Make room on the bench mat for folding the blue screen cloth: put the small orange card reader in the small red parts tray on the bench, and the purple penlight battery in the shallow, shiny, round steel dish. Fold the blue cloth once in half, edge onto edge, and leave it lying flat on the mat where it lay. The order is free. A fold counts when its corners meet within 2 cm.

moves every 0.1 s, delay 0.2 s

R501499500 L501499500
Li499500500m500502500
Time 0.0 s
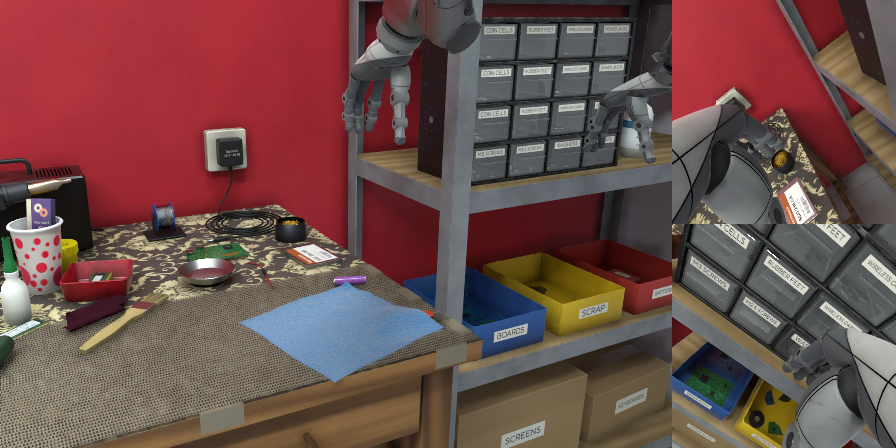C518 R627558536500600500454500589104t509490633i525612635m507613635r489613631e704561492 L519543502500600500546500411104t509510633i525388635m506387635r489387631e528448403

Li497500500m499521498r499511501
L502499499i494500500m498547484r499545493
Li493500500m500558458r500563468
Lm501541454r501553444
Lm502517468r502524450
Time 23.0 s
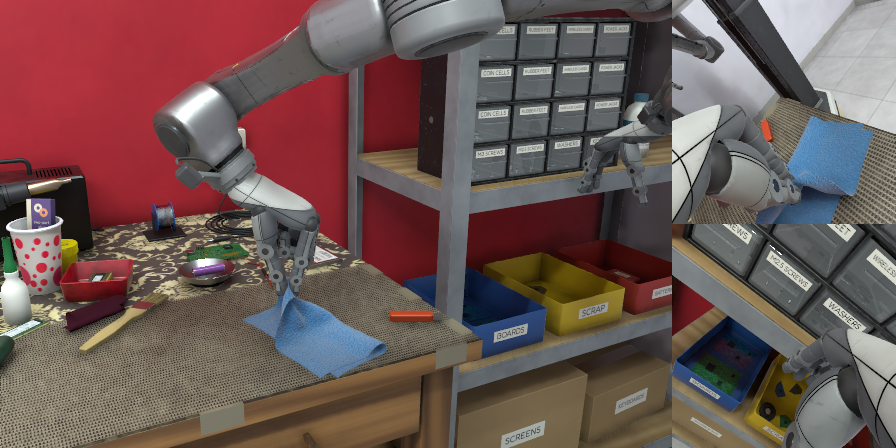C518 R627578536500600500454500589104t509490633i525612635m507613635r489613631e704581492 L486583441500600500400500494000t518455636i519441637m507451568r488453560e526495403

L515500498t503474489
Lt503474490
L504499499t503474490
Lt503474490
Lt503474489
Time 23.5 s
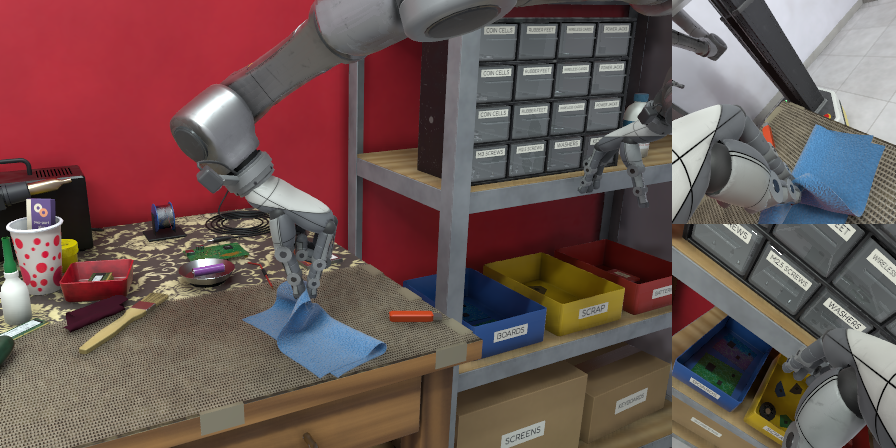C518 R627578536500600500454500589104t509490633i525612635m507613635r489613631e704580492 L491583440500600500400500491000t517455636i519441637m507451568r488453560e527491400

Lt503474489
Lt503474489
Lt503474490
L500499499t503474490
Lt503474490
Lt503474489
Lt503474489
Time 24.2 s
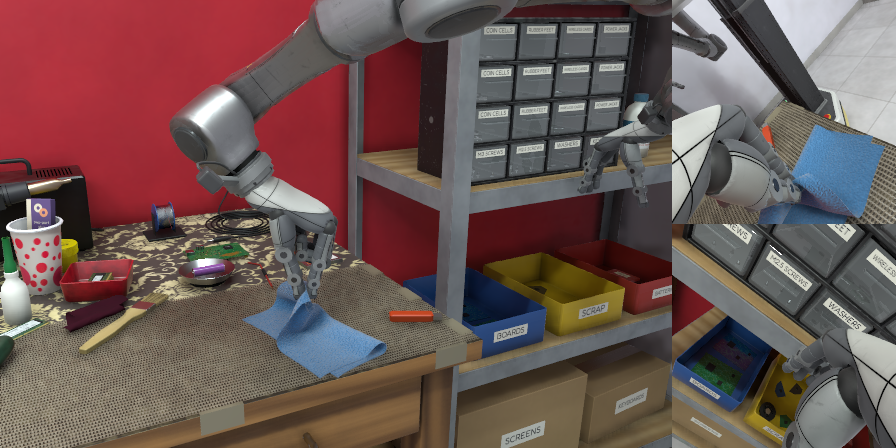C518 R627578536500600500454500589104t509490633i525612635m507613635r489613631e704580492 L491584440501600500400501491000t518455636i519441637m507451568r488453560e527491400

Lt503474489
L498499501t503474489
L491500503500501500500t503474490
L485502506500503500500t503474490
L484505509500504501500t503474490
L486508511500505501500t503474489
L490511511500505501500t503474489
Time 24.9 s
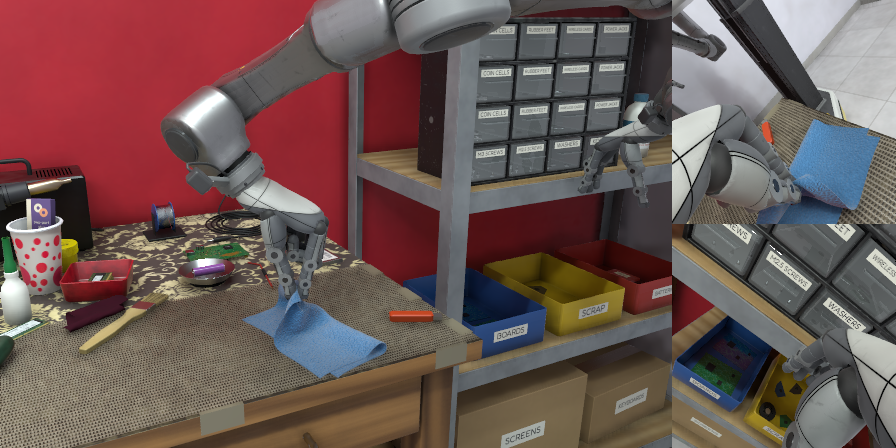C518 R627578536500600500454500589104t509490633i525612635m507613635r489613631e704580492 L487584441501600500400501493000t518455636i519441637m507451568r488453560e526495403

L492512510500504501500t503474489
L494513509500503501500t503474490
L497510506500502500500t503474490
L500505503t503474490
Lt503474489
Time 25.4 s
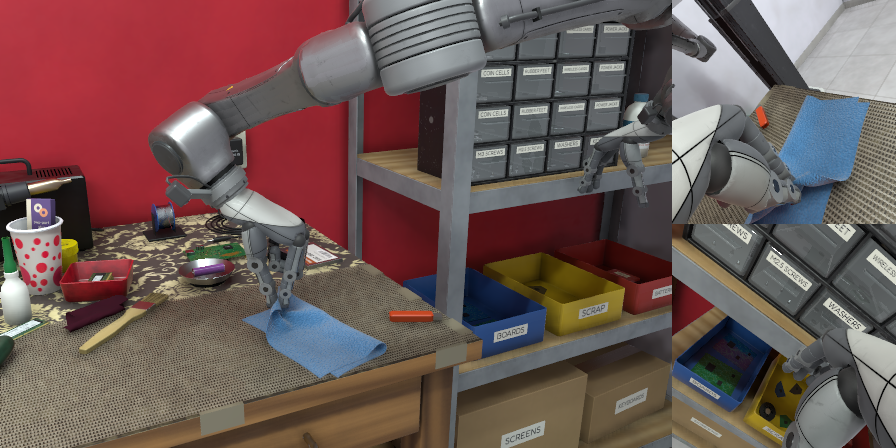C518 R627578536500600500454500589104t509490633i525612635m507613635r489613631e704580492 L481590447500600500400500500000t517455636i519441637m507451568r488453560e523505411

Lt503474489
Lt503474489
Lt502478491i503523491m500500501r500501501
Lt500494496i500508496m500501505r501502504
Lt498512499i499490499m500499508r501501506
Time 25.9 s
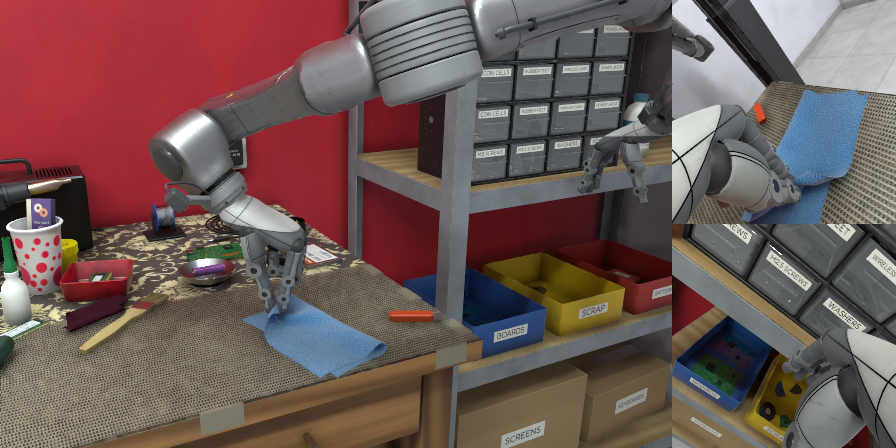C518 R627578536500600500454500589104t509490633i525612635m507613635r489613631e704580492 L481592447501600500400501501000t517455636i519441637m507451568r488453560e523507413

Lt497517499i498484499m500501510r501503508
Lt497519499i499482499m500502505r500502507
Lt498510500i499490500m499501504
Li500497500
Lm500500502
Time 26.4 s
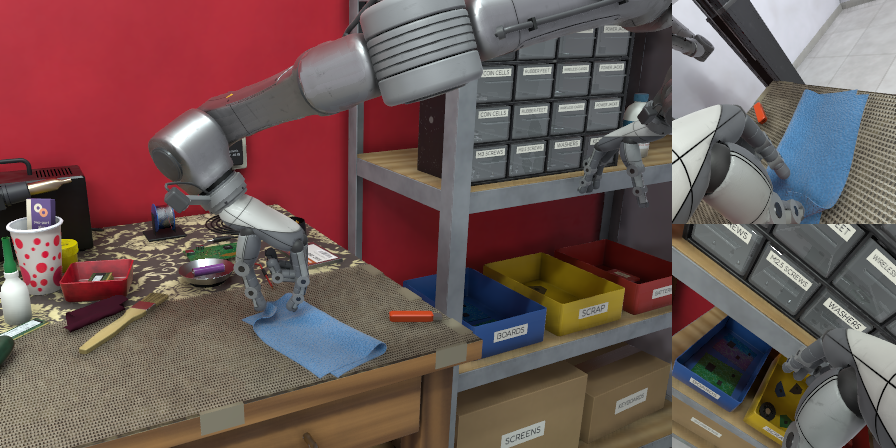C518 R627578536500600500454500589104t509490633i525612635m507613635r489613631e704580492 L481592447501600500400501501017t515473634i516426635m507453578r489457570e523507412

Lt500499500i500501500
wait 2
L494500502500500502500
L487503504500500503500
L483504505500500504500
L483504504500500504500
L483502503
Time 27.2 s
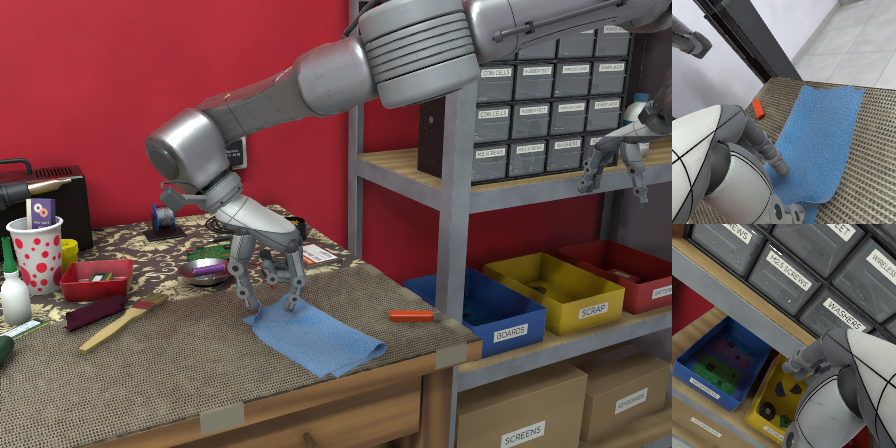C518 R627578536500600500454500589104t509490633i525612635m507613635r489613631e704580492 L478592448499600500400499501018t515473634i517425635m507453580r489457571e523509415

L484501502
L484500501
L486500501
L490502501
L493502500
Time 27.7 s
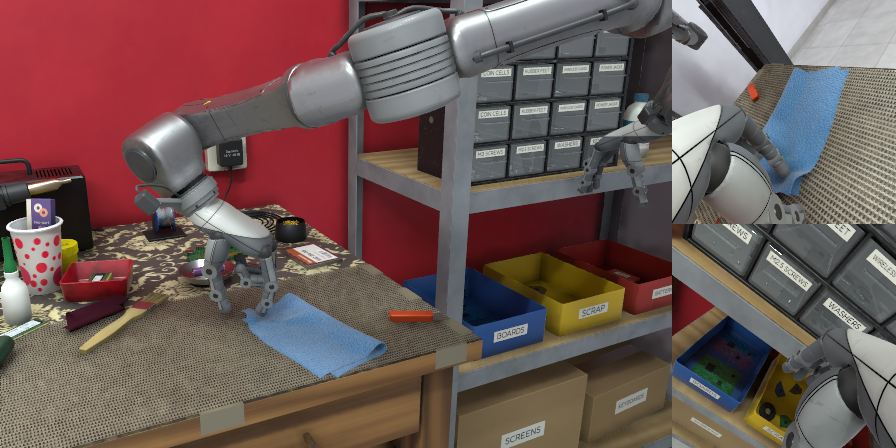C518 R627578536500600500454500589104t509490633i525612635m507613635r489613631e704580492 L468594450496600500400496501018t515473634i517425635m507453580r489457571e520513425

hold
L501500499
hold
hold
L501489500
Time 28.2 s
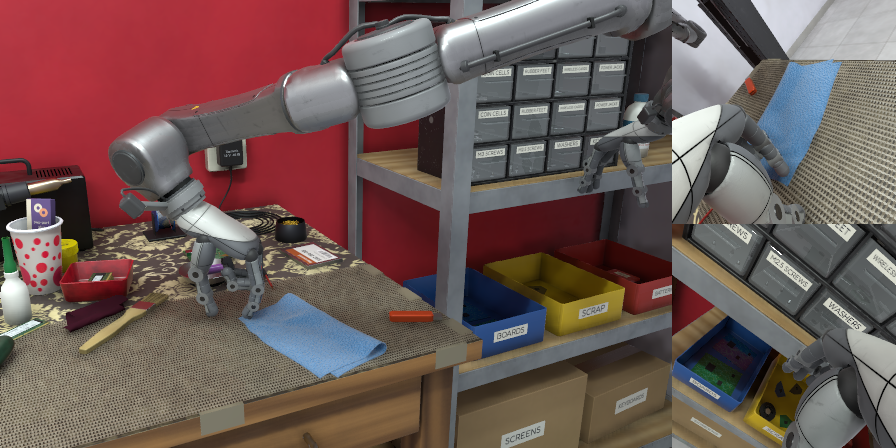C518 R627578536500600500454500589104t509490633i525612635m507613635r489613631e704580492 L465596450496600500400496501018t515473634i517425635m507453580r489457571e519515431

L502480498
L506473491500499501500
L512474483500496500500
L516482475500490501500
L520493469500484501500e511476460
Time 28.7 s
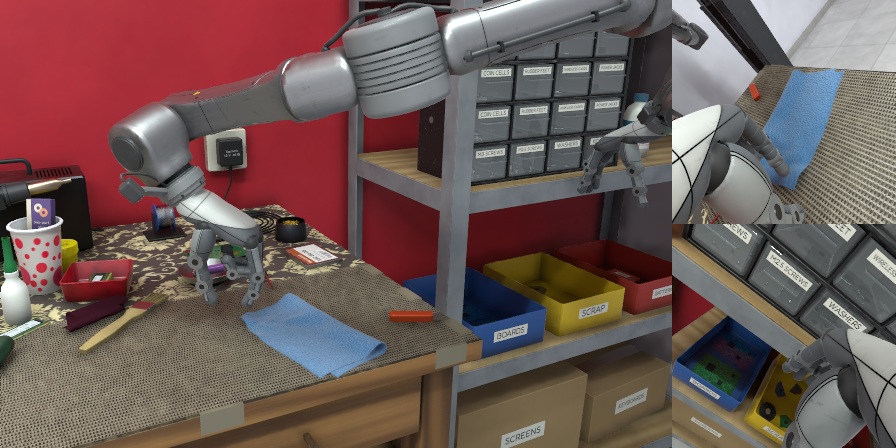C518 R627578537500600500454500589104t509490633i525612635m507613635r489613631e704580492 L465590449495600500400495501018t515473634i517425635m507453580r489457571e519511425

L523499465500481501500
L525499462500480501500
L526499461500480501500
L525499461500480501500
L523499465500480501500e516473473
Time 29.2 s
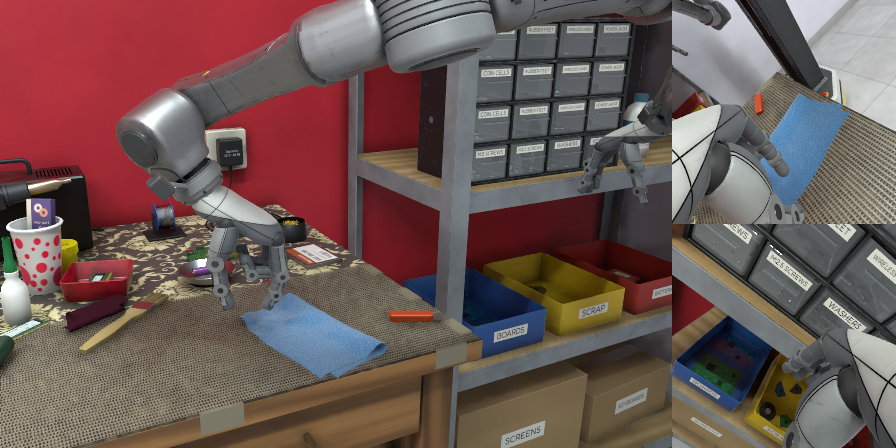C518 R627578536500600500454500589104t509490633i525612635m507613635r489613631e704580492 L475586433493600497404492475018t515473634i517425635m507453580r489457571e526497404

L521499468500480501500
L520502470500483501500
L521504471500485501500
L519506476501489500500
L516506482501492500500e511498488
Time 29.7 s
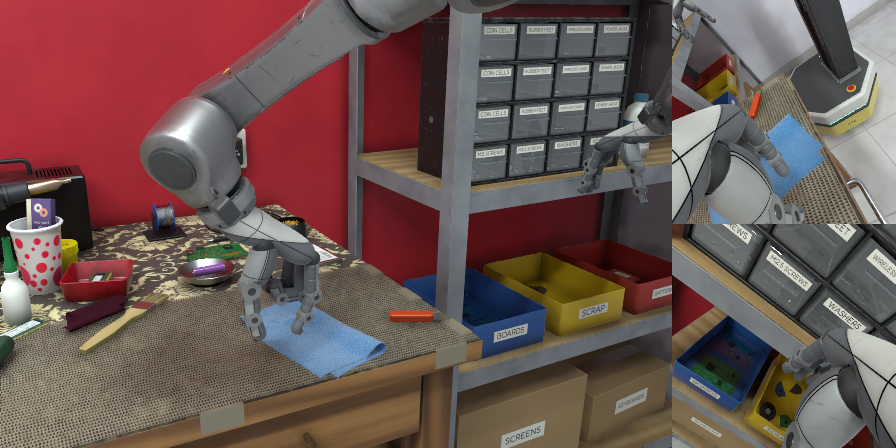C518 R627578536500600500454500589104t509490633i525612635m507613635r489613631e704580492 L486586416492599494418490444018t515473634i517425635m507453580r489457571e535483390

L509504490500496500500
hold
hold
hold
L502499500
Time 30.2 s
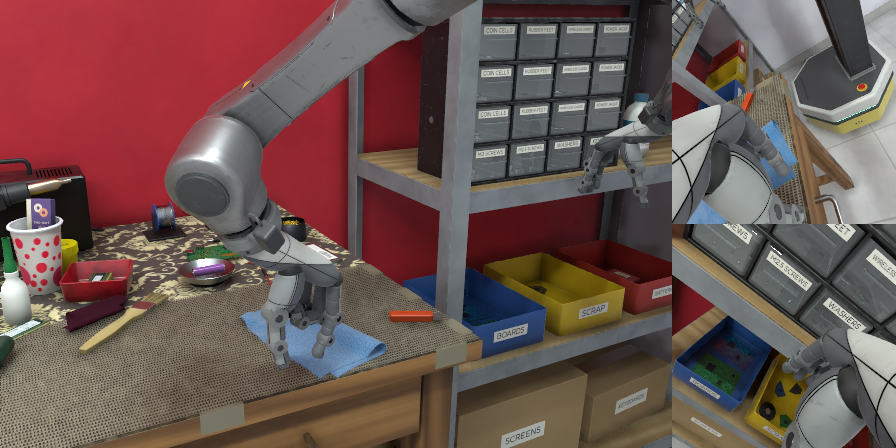C518 R627578536500600500454500589104t509490633i525612635m507613635r489613631e704580492 L492589408492599493425490434018t515473634i517425635m507453580r489457571e539481384

L501502501
L500508504
L500511506
L500511505
L500509503
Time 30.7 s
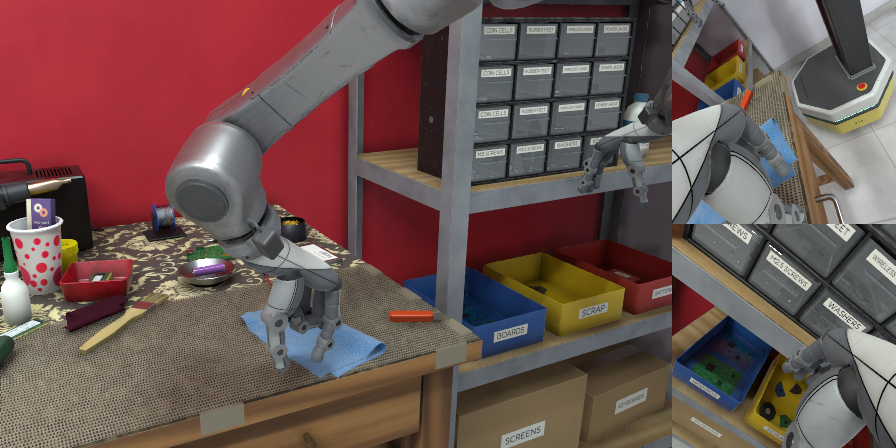C518 R627578536500600500454500589104t509490633i525612635m507613635r489613631e704580492 L492591409492599493425490434018t515473634i517425635m507453580r489457571e539483384

L501508502
L503506500
L504502500
L506500500
L507500500
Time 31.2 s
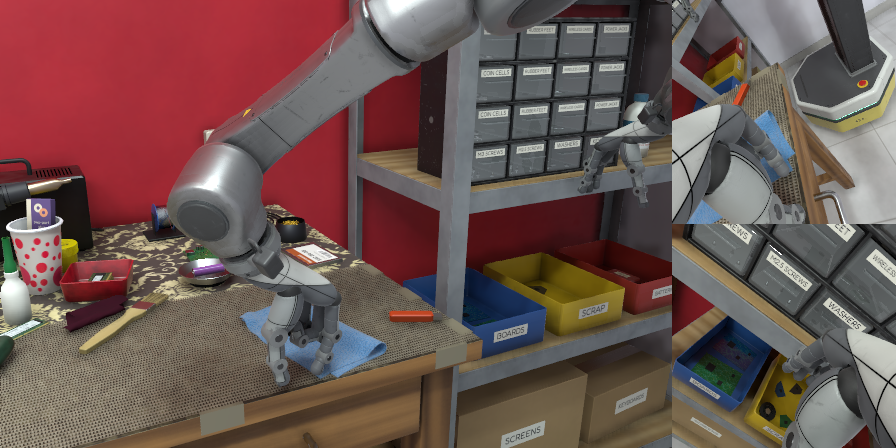C518 R627578536500600500454500589104t509490633i525612635m507613635r489613631e704580492 L492596411492599493425490434018t515473634i516425635m507453580r489457571e538488385

L507500500
L506500500
L506500500i499498501
hold
Li499497501
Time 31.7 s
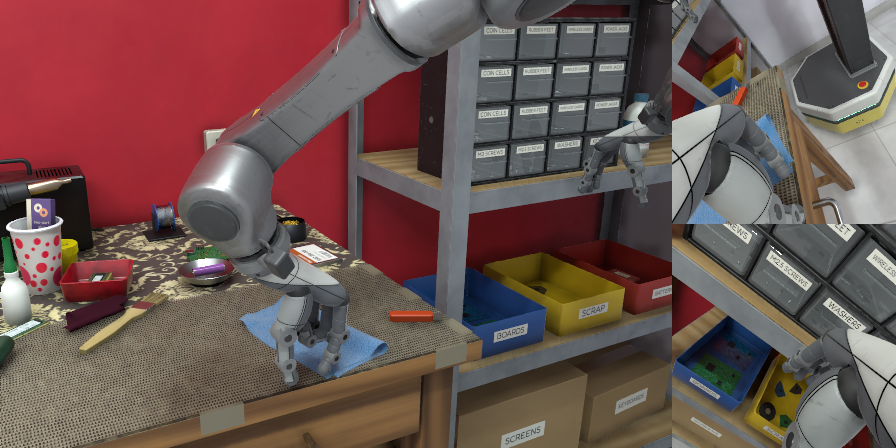C518 R627578536500600500454500589104t509490633i525612635m507613635r489613631e704580492 L494596411492599493425490434017t515473634i517427635m507453580r489457571e539487384

Li499496501
Li499495501
L502498500
L503495500i500494501e499495500
L503491501e500492501
L503484502501499500500i500499500e499488500
L504477505501497499500i500502500e505486496
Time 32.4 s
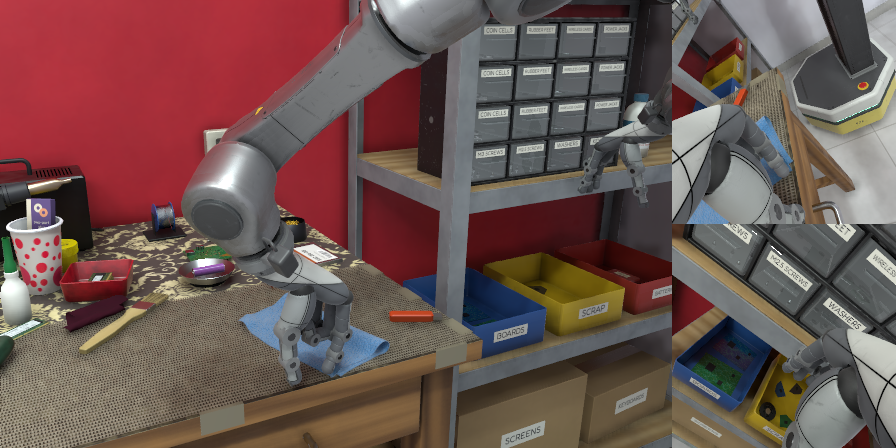C518 R627578536500600500454500589104t509490633i525612635m507613635r489613631e704581492 L495595411492599493425490434019t515473634i516424636m507453580r489457571e540485384

L506470508502495498500i500503499e510491489
L510472512502491498500t500501500i500501499e516496483
L513482515502487498500e521504480
L517491521502483499500e522510479
L520495526502482499500e523514479
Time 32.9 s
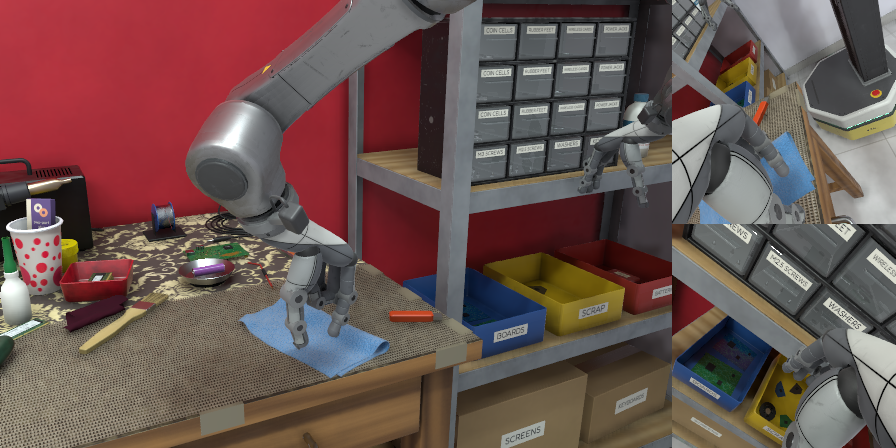C518 R627578536500600500454500589104t509490633i525612635m507613635r489613631e704580493 L497584414495600495430493429018t515473634i516425635m507453580r489457571e544479380

L523494529502481499500e526515478
L524494531502481499500e527516479
L524495531502481500500e526518482
L523495531502482500500e527521483
L523495530503482500500e527523485
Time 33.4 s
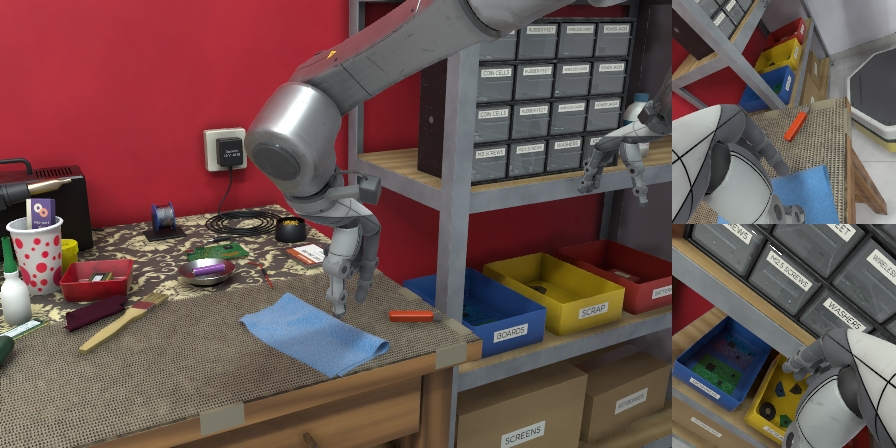C518 R627578536500600500454500589104t509490633i525612635m507613635r489613631e703581493 L507581428498600496456495410019t514474634i516424635m507453580r489457571e556484369

L524495530503481499500e526526488
L523496529502482499500e524526490
L520496526502484500500e521525493
L516496521502487500500e518522495
L512497515501491500500e514522498
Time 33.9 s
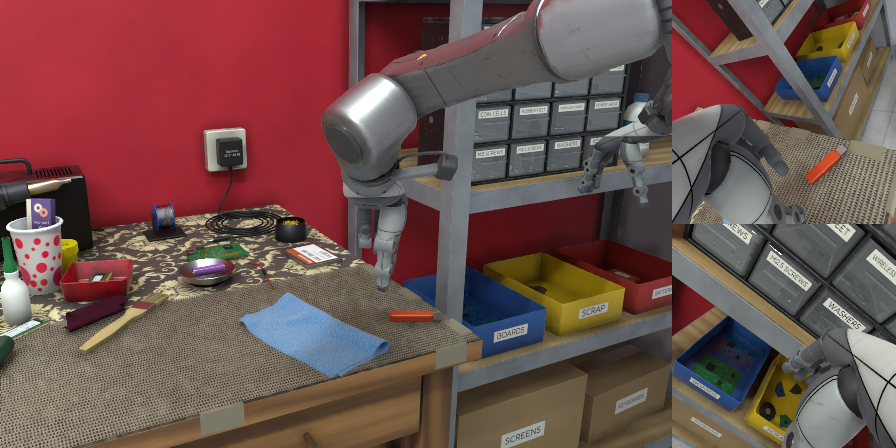C518 R627578536500600500454500589104t509490633i525612635m507613635r489613631e704580492 L518579443500600498487498401019t514474634i516424635m507453580r489457571e569495362

L507498509501495500500
L504499504
hold
L501499500500500500500
hold
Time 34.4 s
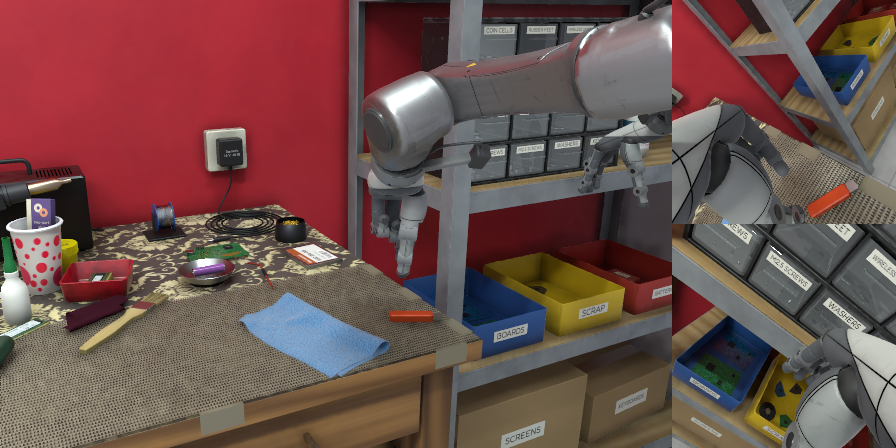C518 R627578536500600500454500589104t509490633i525612635m507613635r489613631e703581492 L523578450500600500502500400019t514474634i516424635m507453580r489457571e575503361

hold
hold
hold
L501500501
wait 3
L506507501t500499500e507515501
L511515501t500494499i500504500m500500499r500500499e516531502
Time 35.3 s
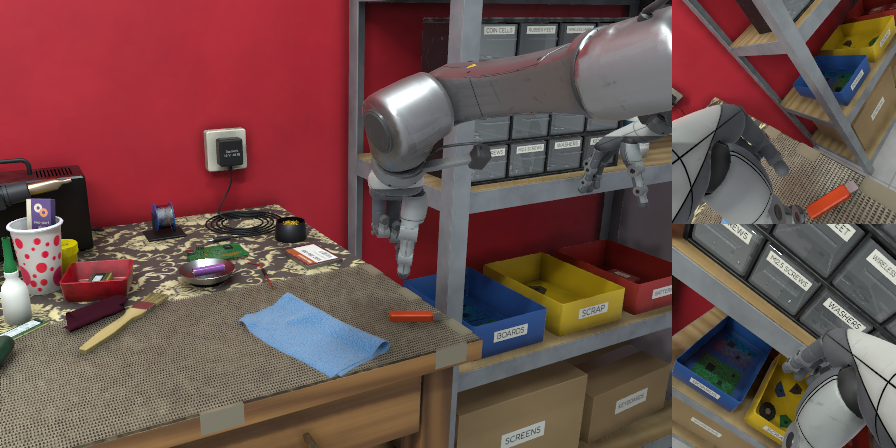C518 R627578536500600500454500589104t509490633i525612635m507613635r489613631e703581492 L523578450500600500502500400019t514474634i516424635m507453580r489457571e575503361

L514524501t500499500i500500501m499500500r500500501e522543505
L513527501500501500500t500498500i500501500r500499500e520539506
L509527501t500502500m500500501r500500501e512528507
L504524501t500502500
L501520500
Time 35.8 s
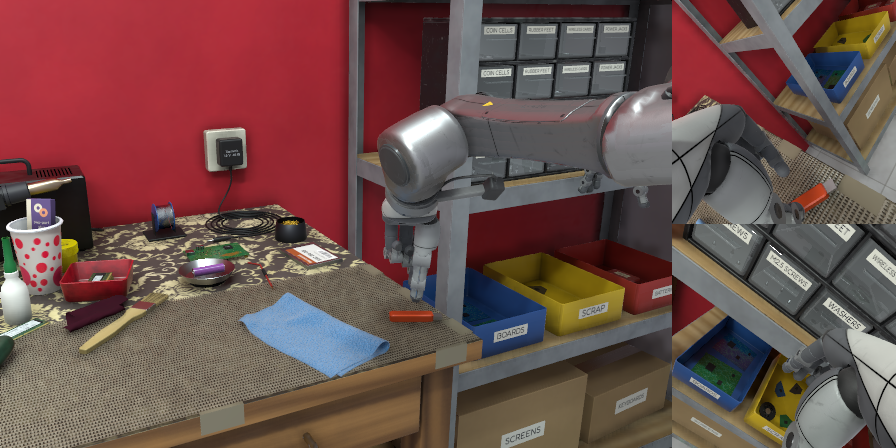C518 R627578536500600500454500589104t509490633i525612635m507613635r489613631e703581492 L528588451500600500501500400016t515471634i516425635m506453580r489456571e583518363

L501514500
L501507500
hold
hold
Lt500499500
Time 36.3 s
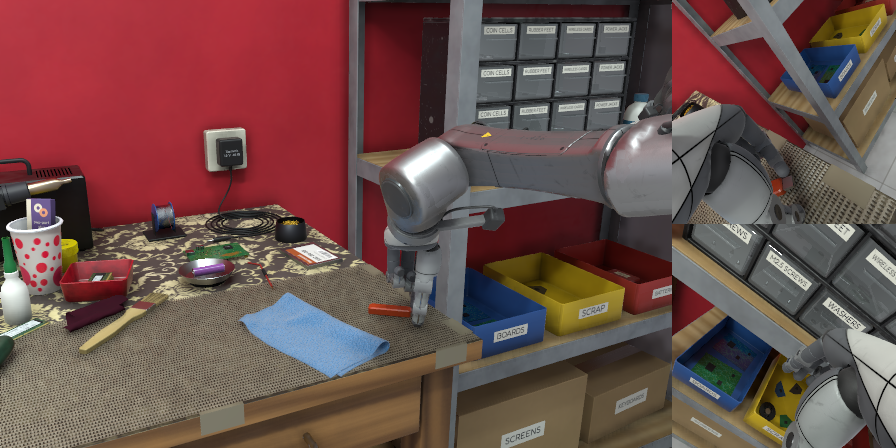C518 R627578536500600500454500589104t509490633i525612635m507613635r489613631e703580492 L529596451500600500501500400018t515473634i516425635m507453580r489457572e584523365

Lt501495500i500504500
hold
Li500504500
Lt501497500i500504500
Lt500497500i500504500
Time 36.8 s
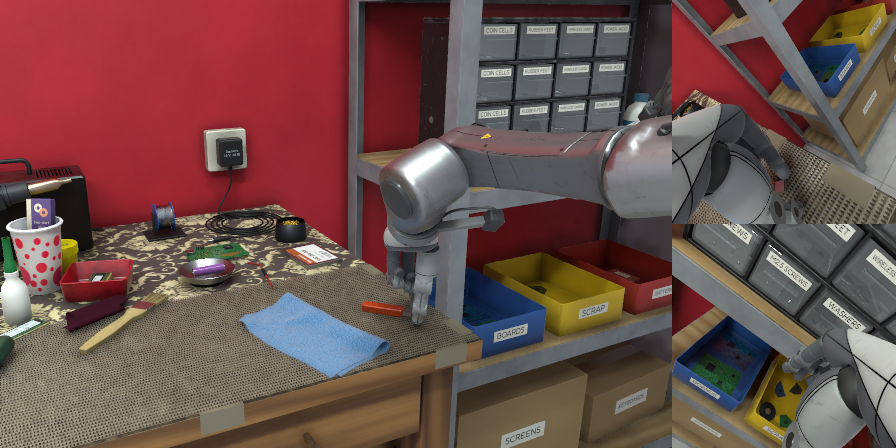C518 R627578536500600500454500589104t509490633i525612635m507613635r489613631e703580492 L529596451500600500501500400012t515469634i517429635m507453580r489457572e584524365

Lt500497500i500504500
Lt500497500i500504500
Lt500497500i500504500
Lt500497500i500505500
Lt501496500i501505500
